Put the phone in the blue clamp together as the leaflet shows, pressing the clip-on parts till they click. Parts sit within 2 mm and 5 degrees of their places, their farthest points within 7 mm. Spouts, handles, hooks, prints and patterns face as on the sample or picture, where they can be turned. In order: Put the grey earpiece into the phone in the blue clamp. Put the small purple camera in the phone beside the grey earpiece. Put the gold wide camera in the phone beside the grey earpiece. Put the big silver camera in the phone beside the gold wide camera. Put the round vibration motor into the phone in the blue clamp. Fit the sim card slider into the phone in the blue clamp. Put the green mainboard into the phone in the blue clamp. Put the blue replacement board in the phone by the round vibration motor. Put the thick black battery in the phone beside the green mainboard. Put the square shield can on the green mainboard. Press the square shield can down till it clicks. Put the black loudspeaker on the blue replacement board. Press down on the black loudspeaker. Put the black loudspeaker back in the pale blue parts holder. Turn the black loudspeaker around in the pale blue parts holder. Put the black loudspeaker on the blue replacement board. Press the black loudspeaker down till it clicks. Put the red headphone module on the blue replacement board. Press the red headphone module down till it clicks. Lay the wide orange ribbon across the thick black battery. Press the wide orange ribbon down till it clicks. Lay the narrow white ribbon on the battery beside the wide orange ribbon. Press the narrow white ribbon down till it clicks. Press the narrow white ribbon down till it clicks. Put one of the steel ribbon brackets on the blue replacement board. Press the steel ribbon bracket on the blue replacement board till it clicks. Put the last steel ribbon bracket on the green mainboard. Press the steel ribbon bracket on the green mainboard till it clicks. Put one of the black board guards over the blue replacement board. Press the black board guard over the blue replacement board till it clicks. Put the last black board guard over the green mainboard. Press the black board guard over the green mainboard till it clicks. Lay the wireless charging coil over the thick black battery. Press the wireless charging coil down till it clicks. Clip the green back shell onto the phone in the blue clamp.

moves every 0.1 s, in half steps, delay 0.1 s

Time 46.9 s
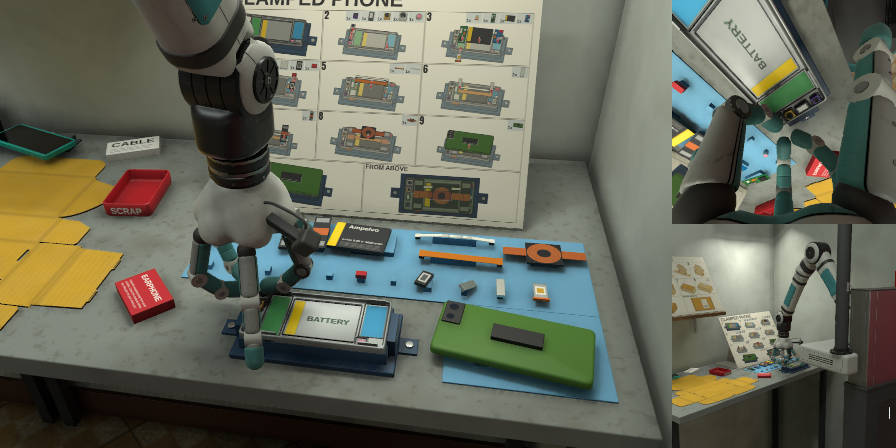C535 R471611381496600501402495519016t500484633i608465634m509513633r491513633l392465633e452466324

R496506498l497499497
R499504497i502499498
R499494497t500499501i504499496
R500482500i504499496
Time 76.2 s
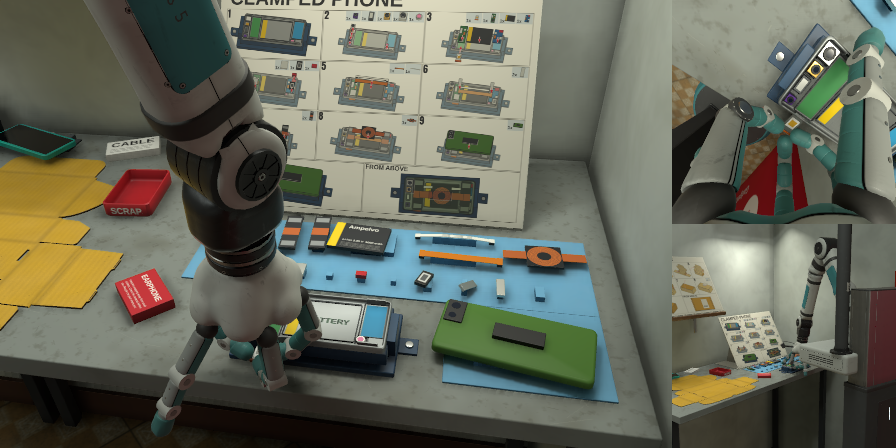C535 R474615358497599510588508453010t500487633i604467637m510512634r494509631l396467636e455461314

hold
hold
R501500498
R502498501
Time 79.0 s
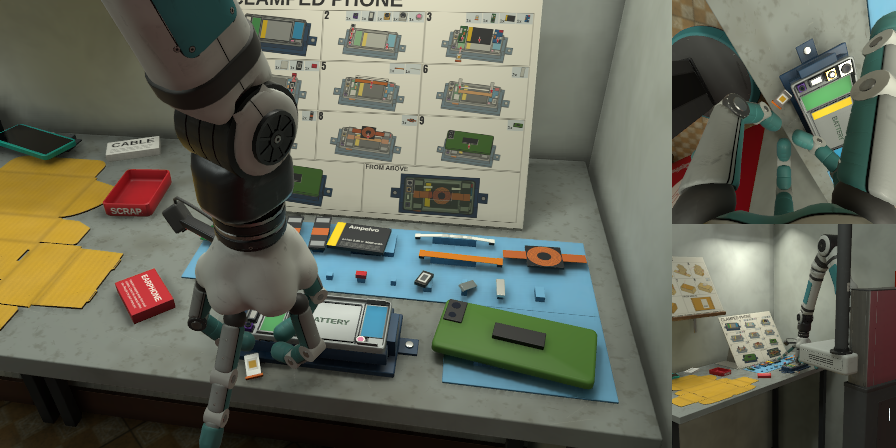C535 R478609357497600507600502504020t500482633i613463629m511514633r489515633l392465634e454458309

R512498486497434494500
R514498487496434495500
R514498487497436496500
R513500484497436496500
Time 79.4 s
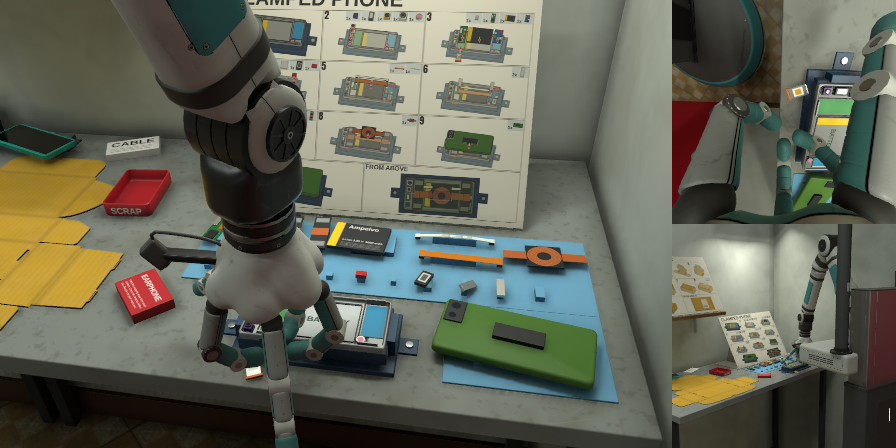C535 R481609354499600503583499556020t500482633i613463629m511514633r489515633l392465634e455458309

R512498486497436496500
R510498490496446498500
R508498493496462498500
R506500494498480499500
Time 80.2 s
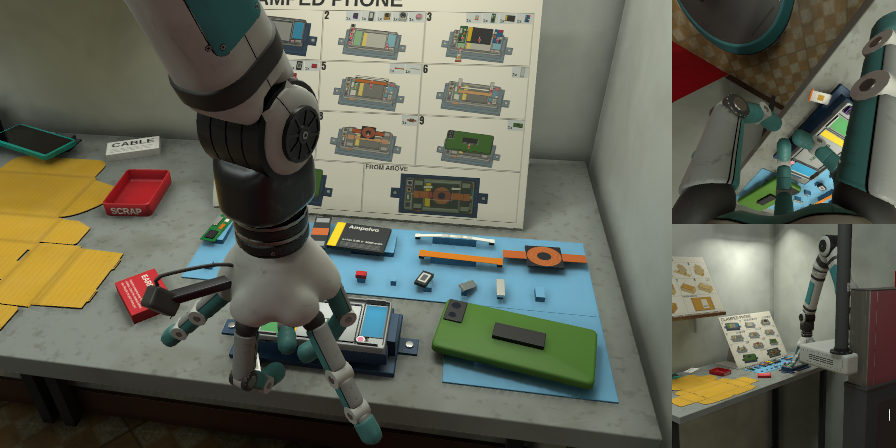C535 R483609351500600500552500586020t500482633i613463629m511514633r489515633l392465634e455458308

Rl496499497
hold
Rl496499496
R501498498500502500500t500501500m500500499l497499497
R498498499503512499500
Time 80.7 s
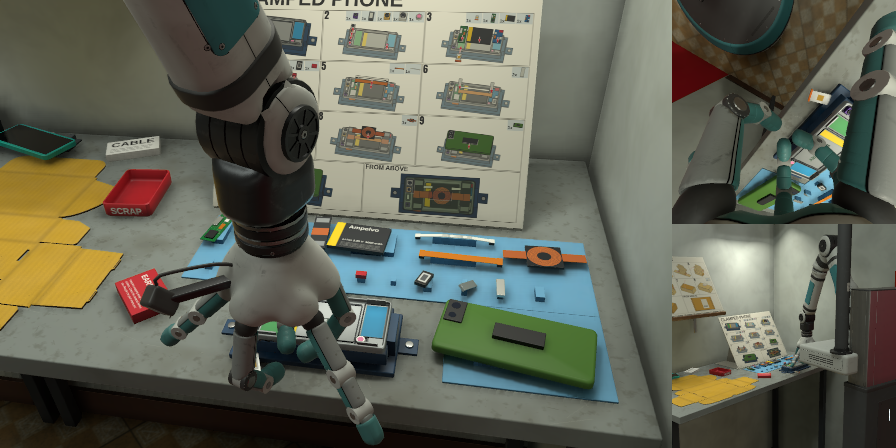C535 R483609351500600500552500585020t500482633i613463629m511514633r489515633l389464631e455458308

R493500501506524501500r501499500
R487500502509538500500
R485500503511552501500
R483500502514558503500
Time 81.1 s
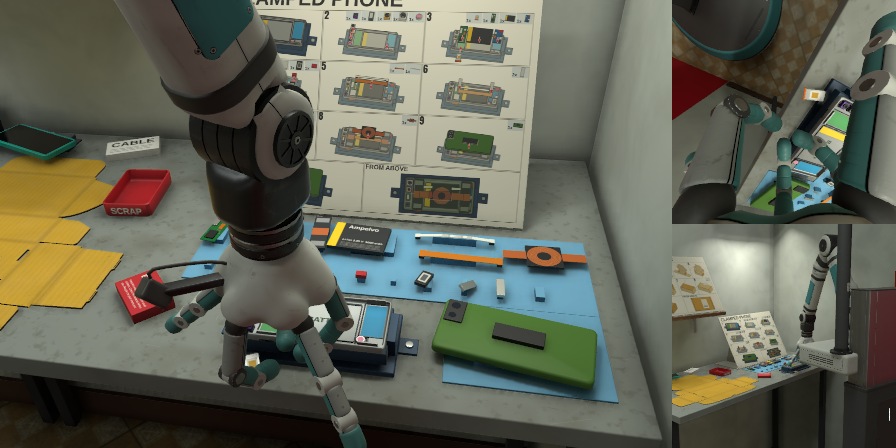C535 R482609352500600504566497575019t500483632i613463629m510514632r490514633l388464629e455457308

R485500503515560506500
R485500503515560506500
R484500505514558508500
R482500504515558510500
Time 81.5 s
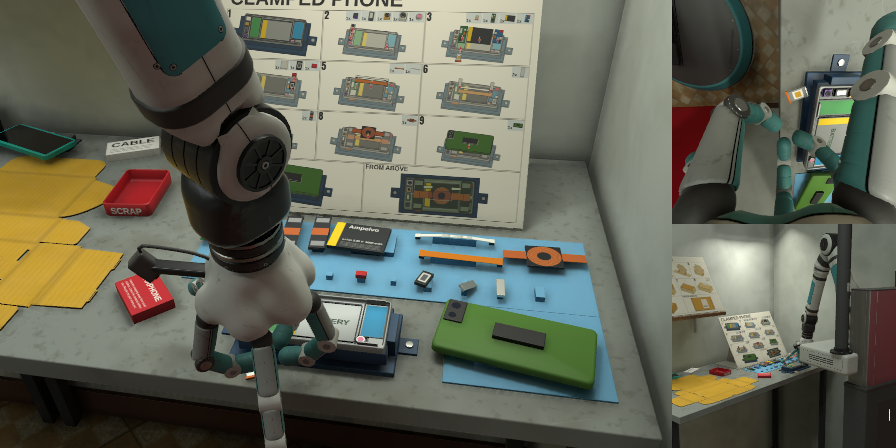C535 R478609354501599515594494533019t500483632i613463629m510514632r490514633l387464629e453456306

R482502504515556510500
R486504504511546508500
R490504502509536509500
R492506502507530508500
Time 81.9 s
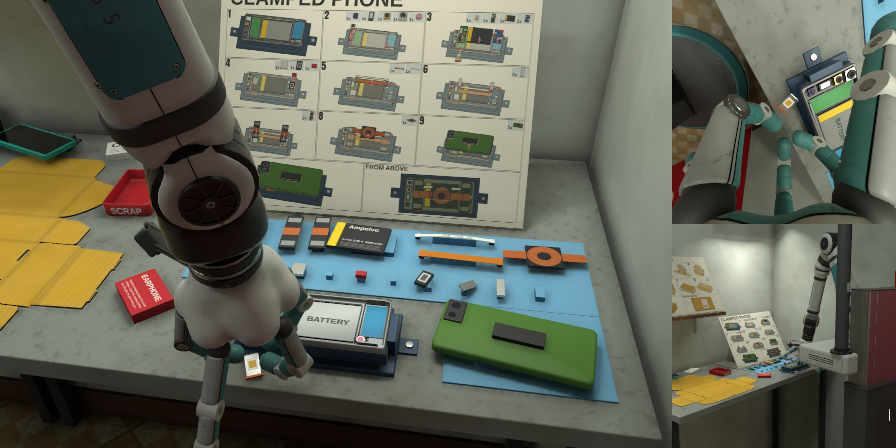C535 R475610355502597523600498499019t500483632i613463629m510514632r490514633l387464629e452456306

R495512502506522506500
R496518500505514503500
R498516499504508502500
R501508498
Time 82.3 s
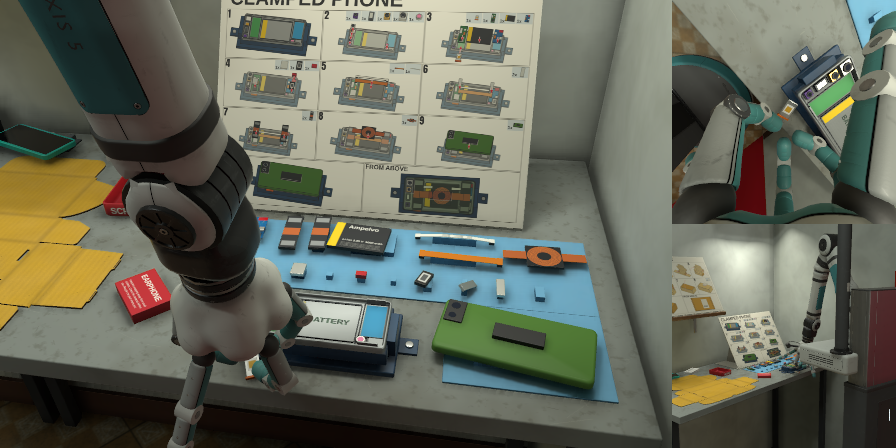C535 R473613356502596527598503482019t500483632i613463629m510514632r490514633l387464629e454457308

hold
hold
hold
hold
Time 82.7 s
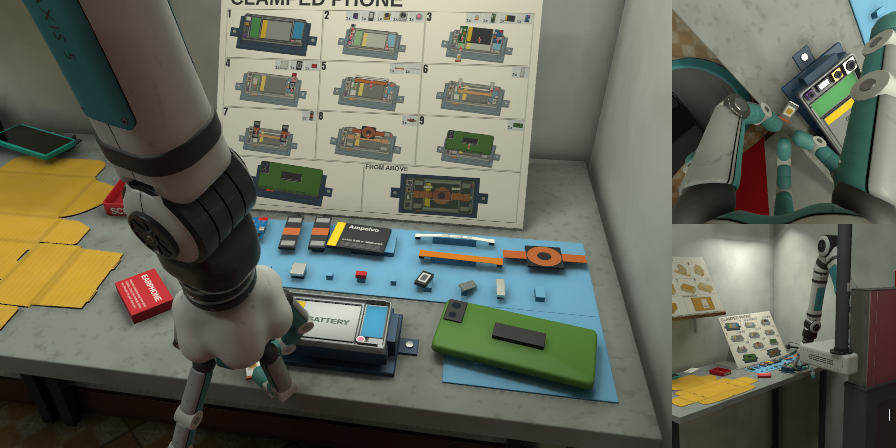C535 R473614356502596527598503481019t500483632i613463629m510514632r490514633l387464629e454458309

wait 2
R499508502
R497516505502500501500
R499520506504500502500
R500518504
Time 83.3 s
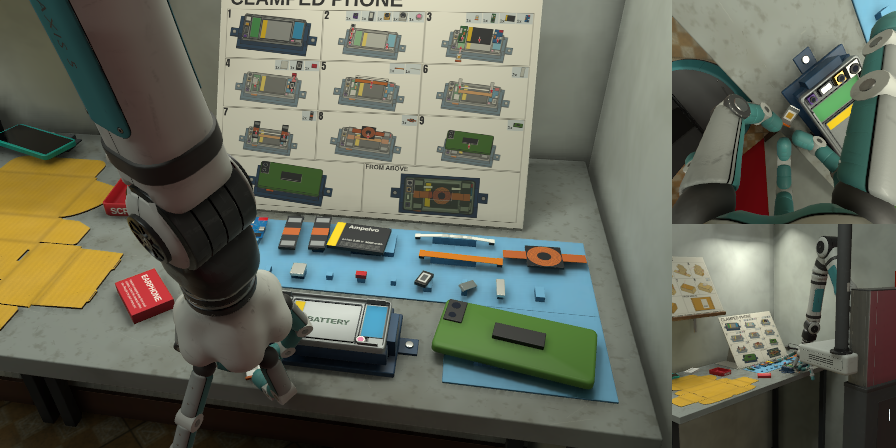C535 R473617357501596528598504481019t500483632i613463629m510514632r490514633l387464629e456460313

R501516503
R501512503
R502506501
hold
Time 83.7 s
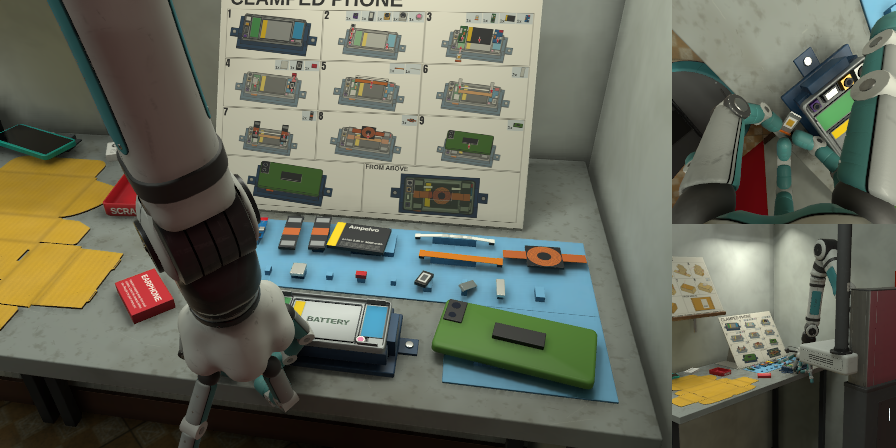C535 R473620358501596529598504481018t500483632i613463629m510514632r491513632l387464629e458462315

Rr499501501
Rr499502501
Rt500502500m499499500r500500501
Rt500505500m497496500r502497501
hold
Rt500505500m497496500
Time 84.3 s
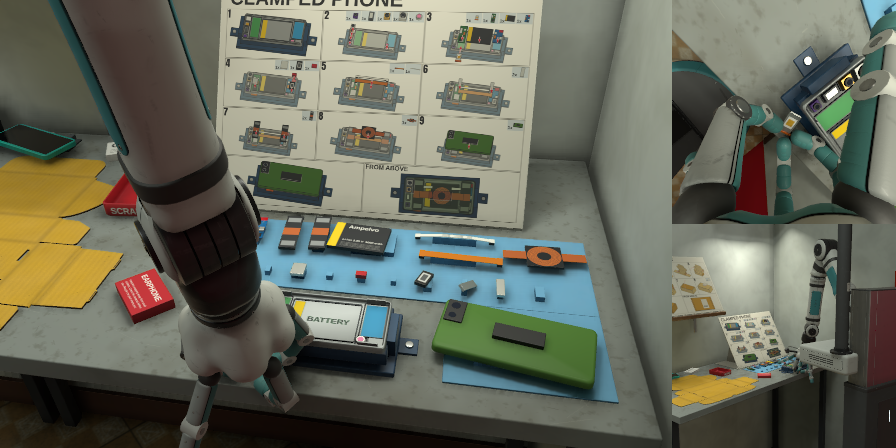C535 R473620358502596529598504481012t500486633i613463629m509512633r492511631l387464629e458462316

Rt500501499m500499499r499501501
Rt500502498i498500501m499498498r500501500l503501503
Ri497501503l505501504
Rt500502499i497501503r501500501l505501504
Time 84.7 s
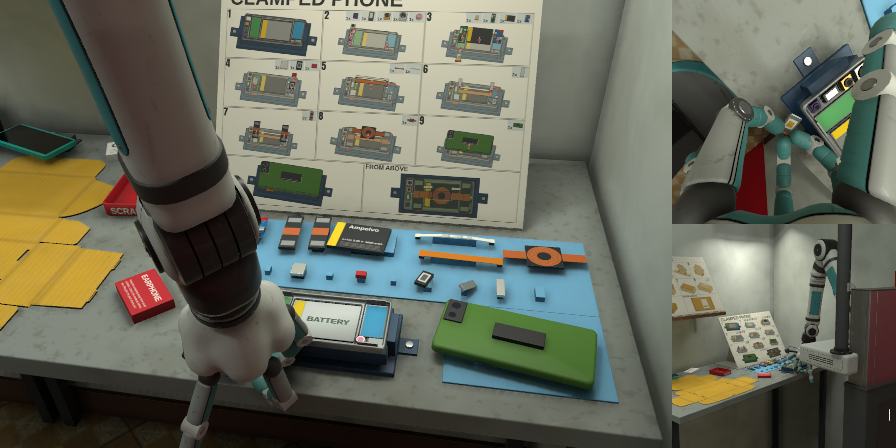C535 R473620358501596529598504481011t500487632i611464631m509512633r492510631l389464631e458462316

Ri495502504
Ri497501502l504501503
hold
Ri499500501l502501502
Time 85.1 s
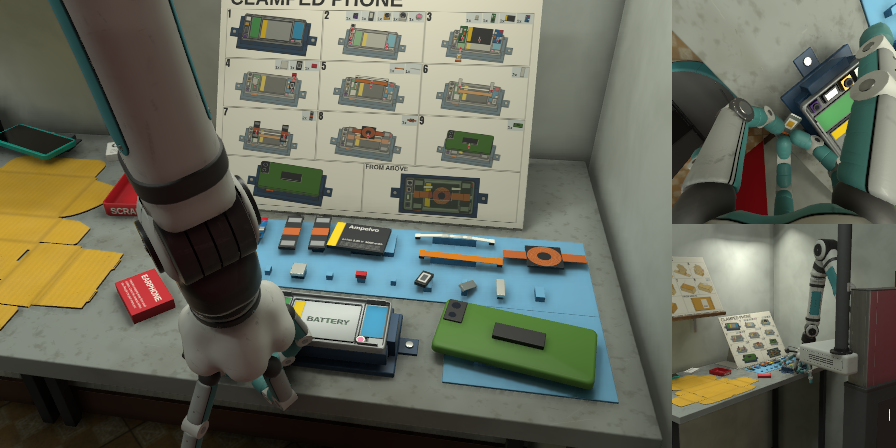C535 R473620358501596529598504481011t500487633i607465634m509512633r493510631l394466635e458462316

Rt500501500i500500501m499499500l499500499
Rt500499500m500501500r500501500l498499498
Rr499501500
Rt500498500i501500499m501501500
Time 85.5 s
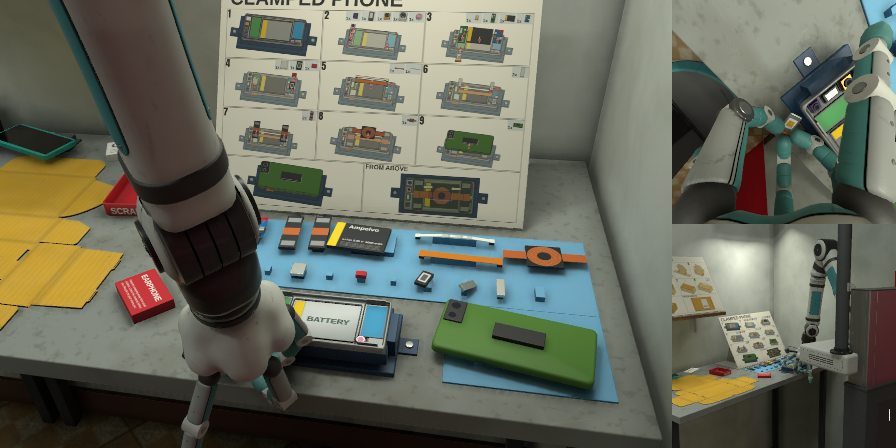C535 R473620358501596529598504481012t500487633i606465635m509513633r493510631l394465634e458462316

Rm501501500r499502500
hold
Ri503499497r499502501
hold
Ri504499497r499501501
hold
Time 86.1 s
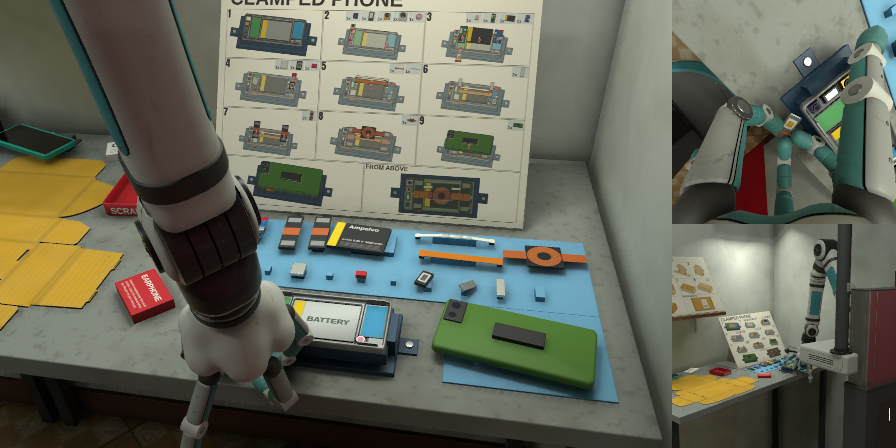C535 R473620358501596529598504481014t500485633i605466636m509513633r492511631l393465634e458462316

hold
R501500498500500504500i502499498r498501502
R501500498498500508500
R501500498499500506500m500499500
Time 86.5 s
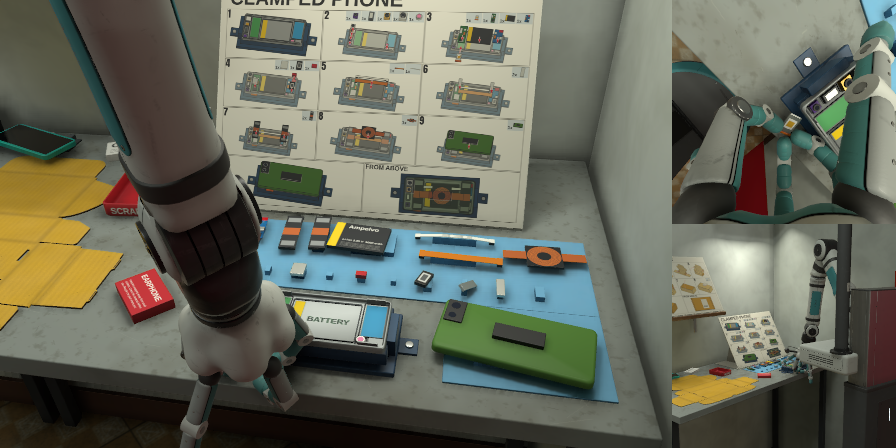C535 R473620358500596529598505481014t500485633i608465634m509513633r492511631l393465634e458462316

Ri502499498
hold
hold
Rt500504500i507498494m498497500r500499502l494498495
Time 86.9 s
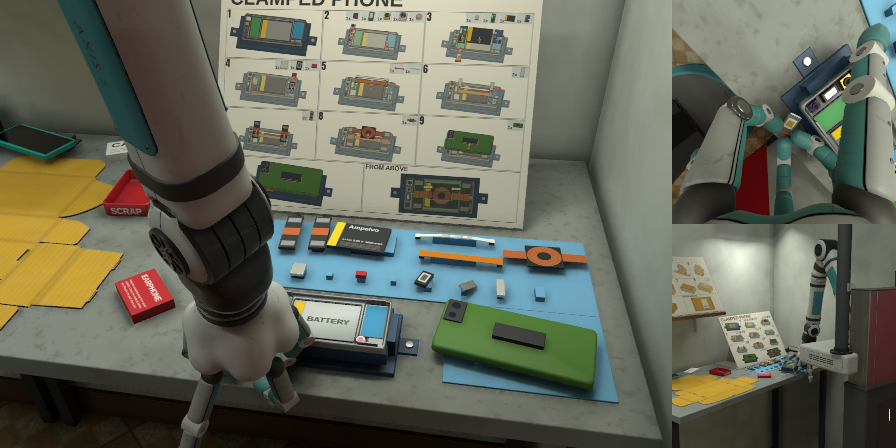C535 R473620358498596528598508481014t500485633i606465635m509513633r492511631l393465634e459462315

Rm497496500r502498502
Rt500501500m499498500l495499496
Rt500502498i502499498m499498498r499501500l500501500
Ri498501501l504502504
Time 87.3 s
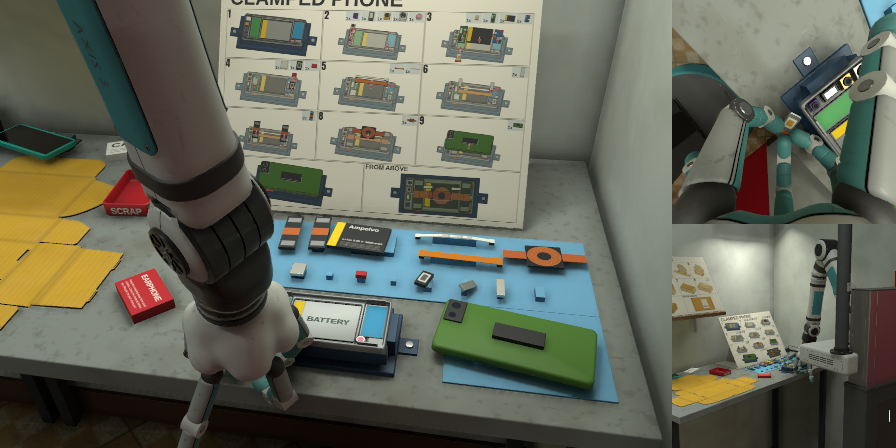C535 R473620358498596528598508481010t500487634i612464630m509511634r493509632l387463629e459462315

Ri497501503l506502505
Ri497501503
R501500498l505501504
hold
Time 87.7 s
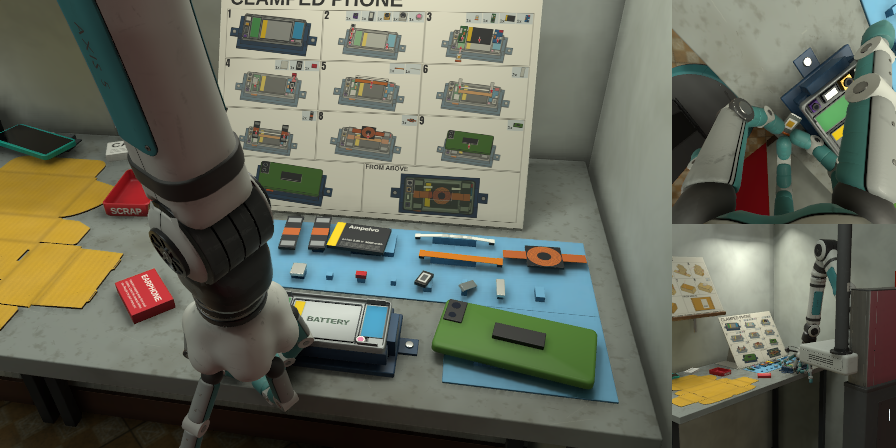C535 R473620358498596528598508481011t500487633i608465634m509512633r492510631l394466634e459462315

hold
R501496498
R499490497499502502500
R500482496495508504500
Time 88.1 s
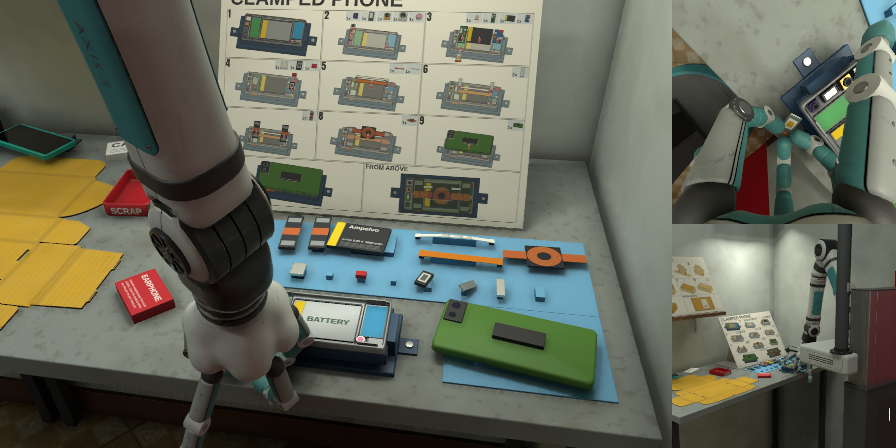C535 R473620358498596528598508481011t500487633i608465634m509512633r492511631l395466636e459462315

R502480496494512503500
R504484497492514502500
R504490497492514502500
R504492497491514504500
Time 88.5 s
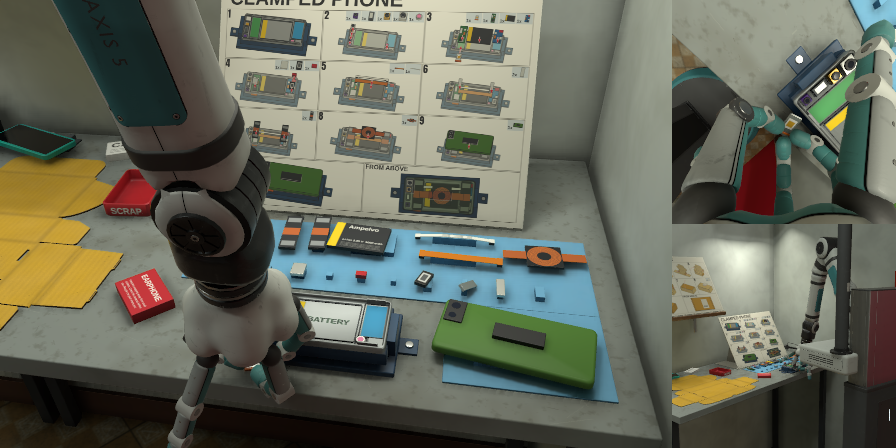C535 R473616357498597523595509471012t500487633i608465634m509512633r492511631l396466636e456460312

R503490499491516504500
R503490499492516502500
R504492497491516500500
R504496497488516498500
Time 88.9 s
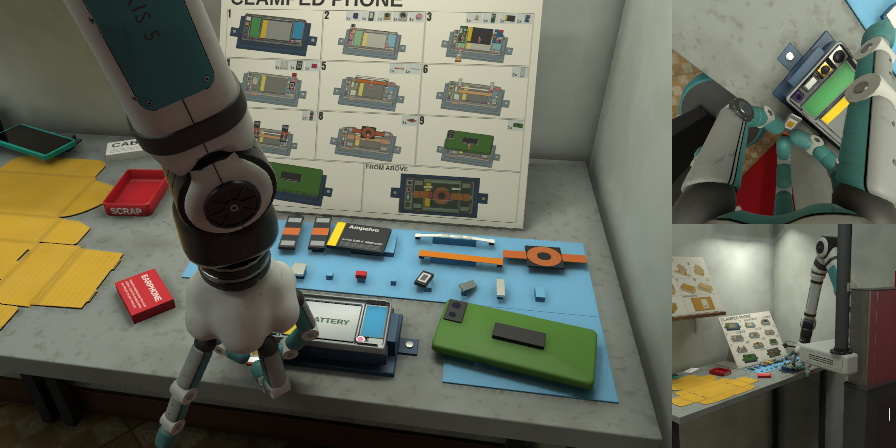C535 R474615357498599517591509459012t500487633i608465634m509512633r492511631l396466636e455459312

R500498500488516496500
R502500501488516493500
R502500501488518493500
R503500499488518493500
